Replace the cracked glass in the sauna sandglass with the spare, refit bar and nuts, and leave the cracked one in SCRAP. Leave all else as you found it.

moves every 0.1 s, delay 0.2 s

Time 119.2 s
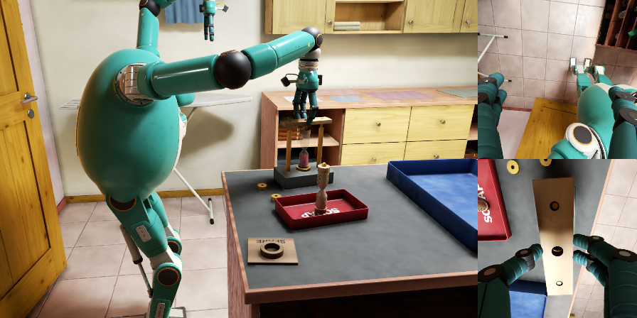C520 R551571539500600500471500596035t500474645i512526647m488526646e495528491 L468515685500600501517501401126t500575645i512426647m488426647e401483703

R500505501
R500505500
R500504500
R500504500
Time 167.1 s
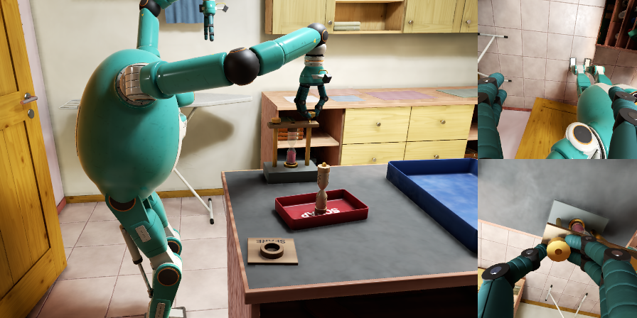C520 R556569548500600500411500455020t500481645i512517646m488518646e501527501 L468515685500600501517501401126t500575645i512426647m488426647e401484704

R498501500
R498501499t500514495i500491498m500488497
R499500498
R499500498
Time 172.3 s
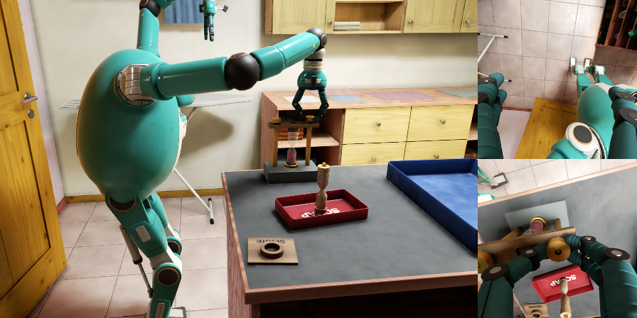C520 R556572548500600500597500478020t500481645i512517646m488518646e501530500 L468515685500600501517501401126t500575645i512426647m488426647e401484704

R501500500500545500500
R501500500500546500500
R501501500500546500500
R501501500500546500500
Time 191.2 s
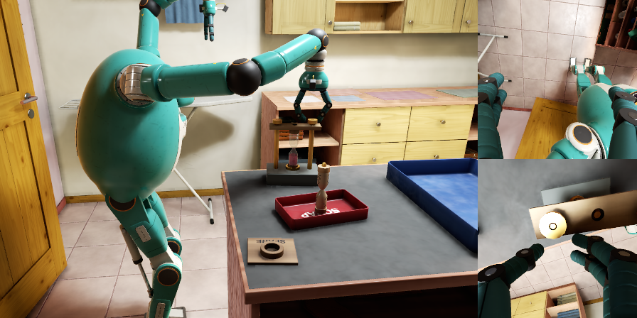C520 R557573548500600500400500506033t500474645i512526647m488524647e502534502 L468515685500600501517501401126t500575645i512426647m488426647e401484704

Ri500501500
R500500500
hold
hold
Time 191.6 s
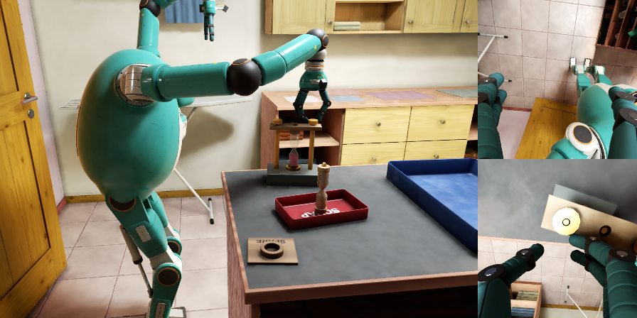C520 R557572548500600500403500474032t500474645i512523646m488524647e502534502 L468515685500600501517501401126t500575645i512426647m488426647e401484704

R500491500t500496500i500504500m500504500e499489501
R500481498e498481501
R500475490501499500500t500497500m500503500e495481497
R499477481e493483492
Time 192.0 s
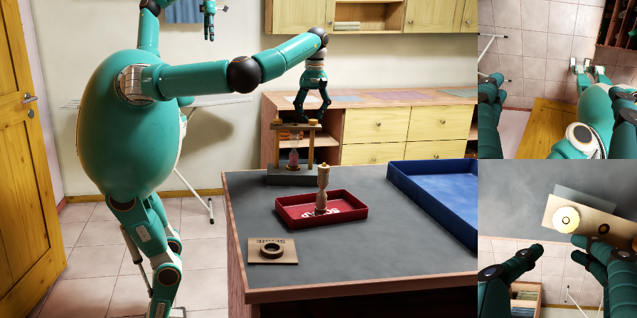C520 R557568548501600500403500475037t500472645i512526647m488527647e502530502 L468515685500600501517501401126t500575645i512426647m488426647e401484704

R499482478500498500500e491484490
R499492481e493491491
R499496489
hold
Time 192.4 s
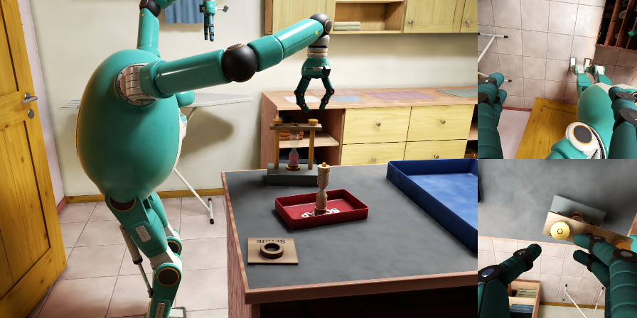C520 R557561540500600500404500472040t500471645i512528646m488528647e499524498 L468515685500600501517501401126t500575645i512426647m488426647e401484704

hold
hold
R501508500500496500500t500503500i500497500m500497500
R502516500500493500500t500505499i500496499m500496499
R502521500500491500500t500503500i500498500m500498500
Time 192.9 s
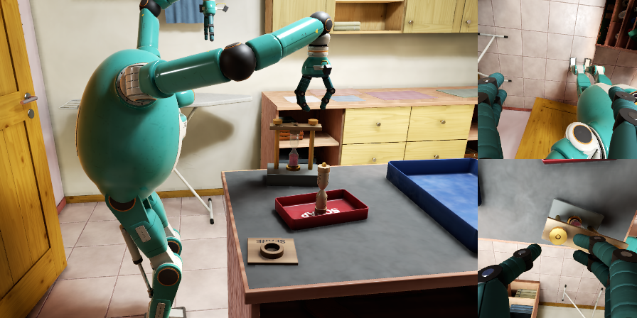C520 R557561539500600500404500472040t500471645i512528646m488528647e498524497 L468515686500600501517501401126t500575645i512426647m488426647e401484704

R501521500500491500500t500506499i500496499m500495499
R500518500500494500500t500499500i500500501m500500501
R500512500
R500506500
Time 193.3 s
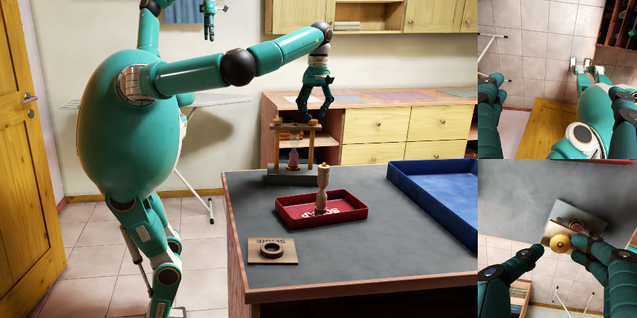C520 R557570539500600500408500460030t500476645i512524646m488524646e499528496 L468515685500600501517501401126t500575645i512426647m488426647e401484704

Rm500501500
hold
R500500500
Rt500503501i500495500m500495500
R500500500500501500500t500509501i500494500
R500500500501504500500t500504501i500494500m500494500
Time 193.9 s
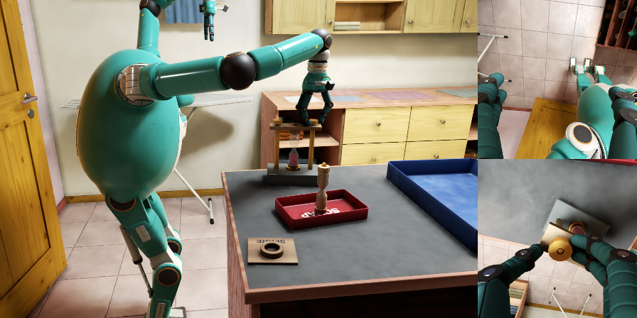C520 R557572539500600500409500459034t500474645i512525647m488525647e499529496 L468515685500600501517501401126t500575645i512426647m488426647e401484704

R500500500501513500500t500506500i500497500m500494500
R500500500500524500500t500503499i500497499m500497499
R501500500500534500500t500509496i500492497m500493497
R501500500500542500500t500511495i500490496m500490496
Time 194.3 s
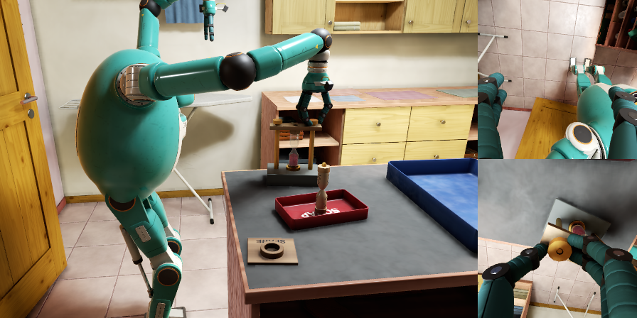C520 R557572539500600501406500467024t500480646i512521647m488521647e498529495 L468515685500600501517501401126t500575645i512426647m488426647e401484704

R500499500500545500500t500509496i500491497m500492497
R500499500500546500500t500512495i500489496m500489496
R500499500500546500500t500515493i500486495m500487495
R500499500500546500500
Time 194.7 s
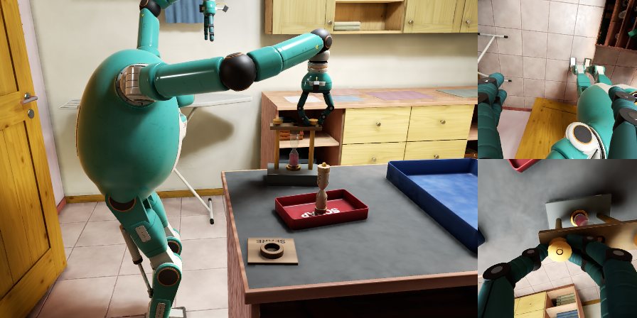C520 R557572539500600500405500532020t500482645i512519646m488519646e498530495 L468515685500600501517501401126t500575645i512426647m488426647e401484704

R500499500500545500500t500516493m500487495
R500499500500546500500t500514494i500488495m500488496
R499499500500546500500i500487495
R499499500500546500500t500517493i500485495m500486495
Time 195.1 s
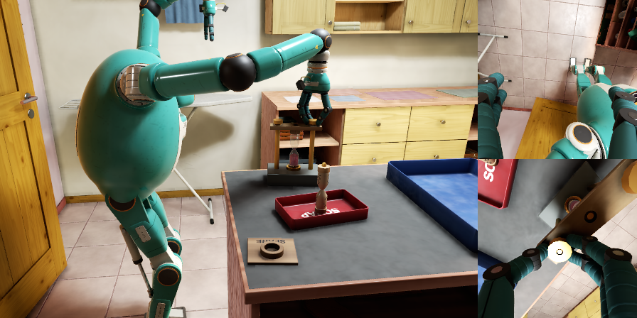C520 R557573538500600500446500584019t500483644i512519646m488519646e498530495 L468515685500600501517501401126t500575645i512426647m488426647e401484704

R500499500500546500500t500516493i500486495
R500499500500546500500t500513495i500489497m500489497
R500499500501546500500t500514494i500488496m500489496
R499499500501546500500t500513495i500489496m500490497
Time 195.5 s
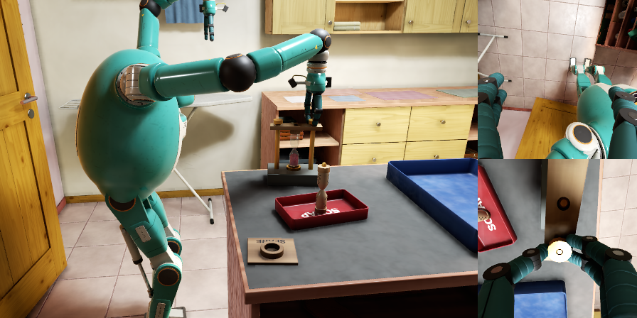C520 R557573538500600500511500599019t500482644i512518646m488519646e498530495 L468515685500600501517501401126t500575645i512426647m488426647e401484704

R499499500500546500500t500515494i500487495m500488496
R500499500500546500500t500512495i500489496m500490496
R500499500500544500500
R500499500500538500500
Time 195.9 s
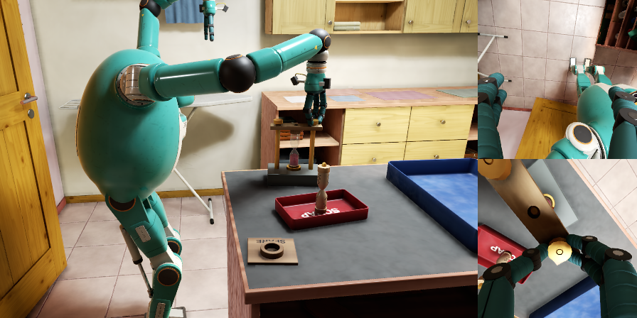C520 R557573539500600500565500576019t500482645i512519646m488519646e498530494 L468515685500600501517501401126t500575645i512426647m488426647e401484704

R500499500500531500500m500490497
R500499500500528500500
R499499501500528500500
R499499501500529500500
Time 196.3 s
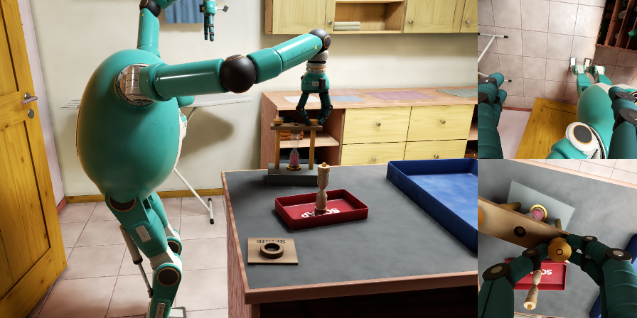C520 R557573539500600500595500530019t500482645i512519646m488519646e498531495 L468515686500600501517501401126t500575645i512426647m488426647e401484704

R500499501500528500500
R500499501500528500500
R500499500500528500500
R500499500500528500500
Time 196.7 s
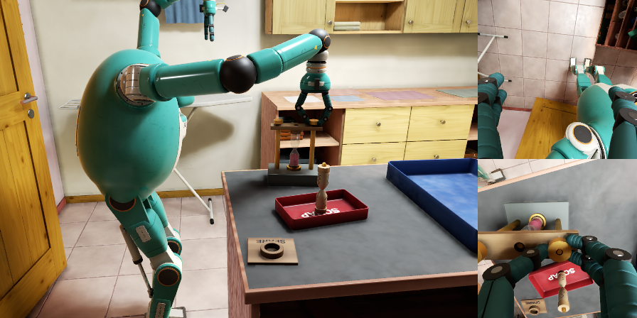C520 R557573539500600500599500484019t500482645i512519646m488519646e499531495 L468515685500600501517501401126t500575645i512426647m488426647e401484704

R499499500500528500500
R499499500500529500500
R500499500500528500500
R500499501500528500500
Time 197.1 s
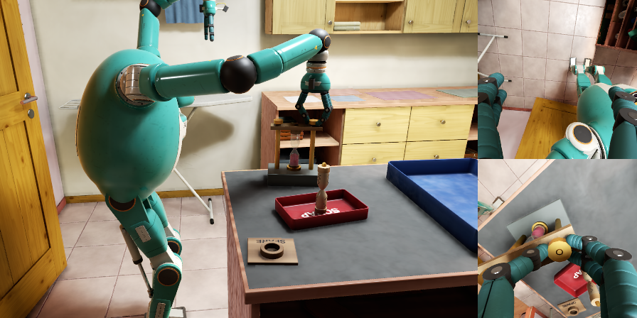C520 R557573539500600500583499445019t500482645i512519646m488519646e499531495 L468515686500600501517501401126t500575645i512426647m488426647e401484704

R500499501500529500500
R500499500501529500500
R500499500500528500500
R500499500500528500500
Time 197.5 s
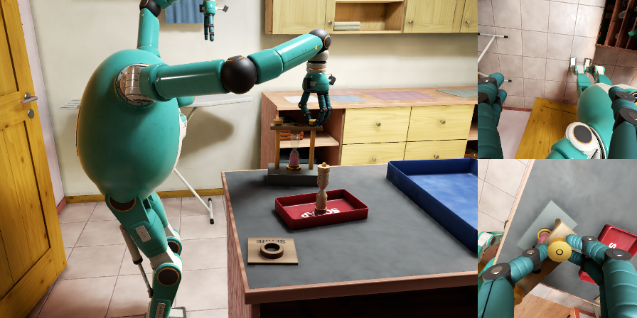C520 R557573539500600500553500416019t500482645i512519646m488519646e499531495 L468515685500600501517501401126t500575645i512426647m488426647e401484704

R500499501500528500500t500515494i500487495m500488495
R500499500500528500500t500517493i500486495m500486495
R500499500500526500500t500518492i500485494m500485494
R500500500500492500500
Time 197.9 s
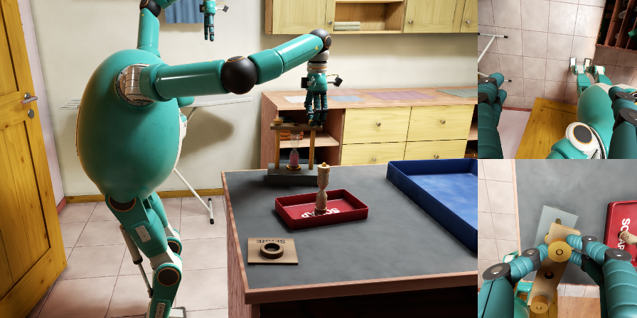C520 R557573539500600500515500401019t500482645i512518646m488519646e499532496 L468515685500600501517501401126t500575645i512426647m488426647e401484704

hold
Rm500486495
hold
hold
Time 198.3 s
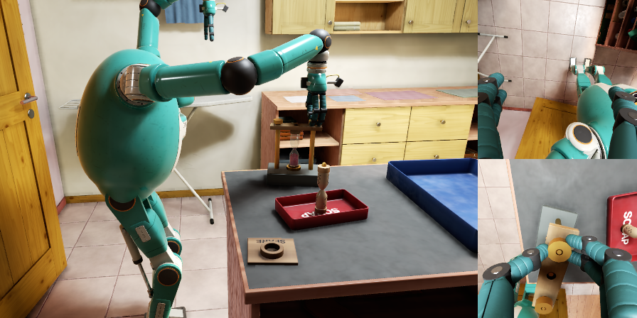C520 R557573539500600500517500401018t500482645i512518646m488518646e499532496 L468515685500600501517501401126t500575645i512426647m488426647e401484704

R500499500t500511496i500491497m500492497
R500498500t500502500i500498500m500499500
Rt500499500i500501500m500501500
R500497500t500498500i500502500m500502500
R499491500t500497499i500503499m500503499
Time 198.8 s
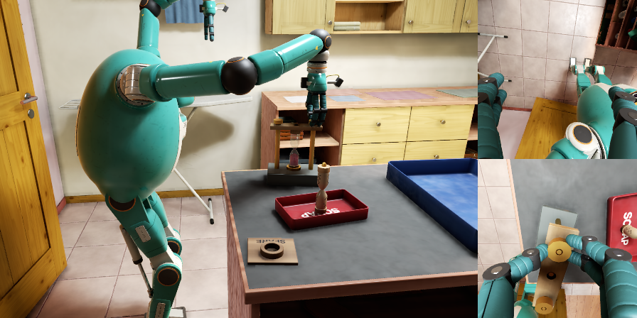C520 R557573539500600500517500401020t500481645i512519647m488519646e499532496 L468515685500600501517501401126t500575645i512426647m488426647e401484704

R498485500t500494500i500506500m500506500
R492480500t500485500i500516500m500515500e495483497
R483477500t500479501i500521501m500521501e490478491
R470478500t500482500i500517500e483477483
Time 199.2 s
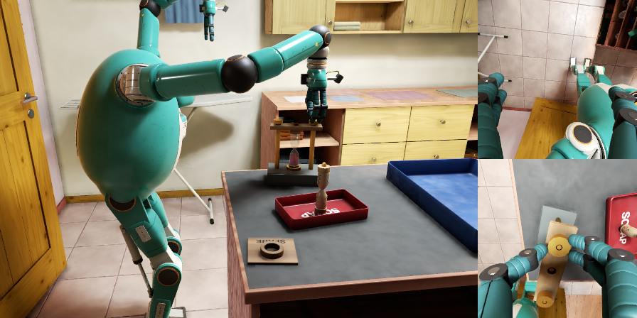C520 R556568539500600500517500401030t500476645i512524646m488524646e498528496 L468515685500600501517501401126t500575645i512426647m488426647e401484704

R461482500e479482478
R459485500
R463490500
R473492500
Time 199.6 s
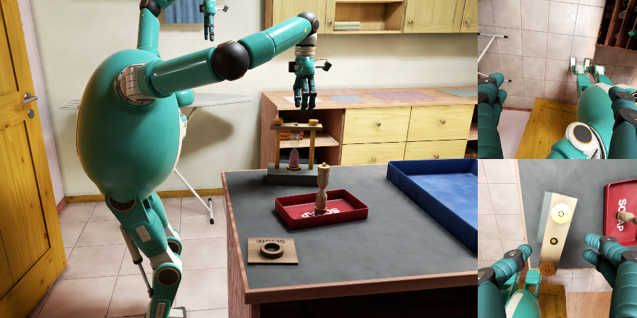C520 R543559539500600499517499401068t500457645i512542647m488542647e491521487 L468515685500600501517501401126t500575645i512426647m488426647e401484704

R482495500
R491497501
R497499500
R500500500
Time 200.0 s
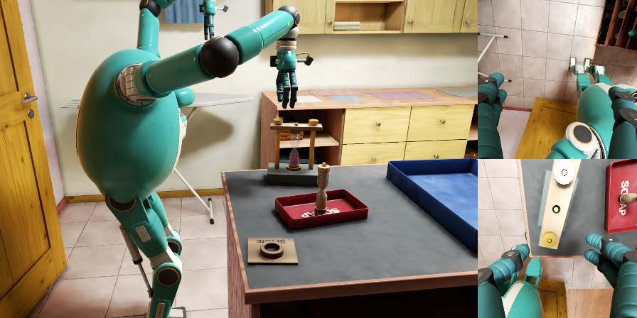C520 R533557539500600500517500401070t500456645i512543647m488543647e487519483 L468515685500600501517501401126t500575645i512426647m488426647e401484704

hold
hold
hold
hold
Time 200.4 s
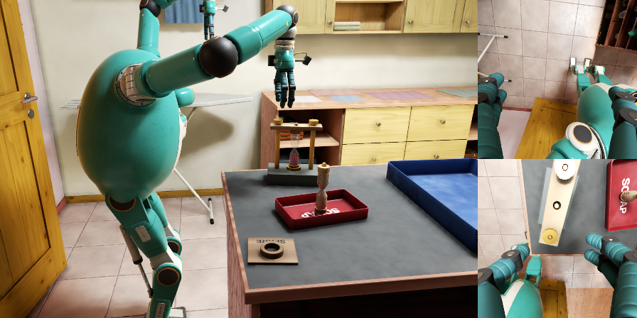C520 R532556539500600500517500401070t500456645i512543647m488543647e487519483 L468515685500600501517501401126t500575645i512426647m488426647e401484704

hold
hold
hold
hold
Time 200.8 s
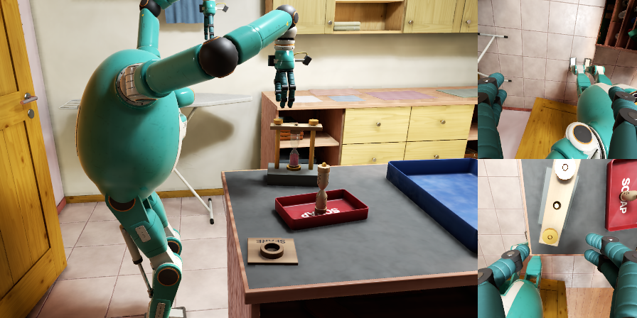C520 R532556539500600500517500401070t500456645i512543646m488543647e487519483 L468515685500600501517501401126t500575645i512426647m488426647e401484704

done
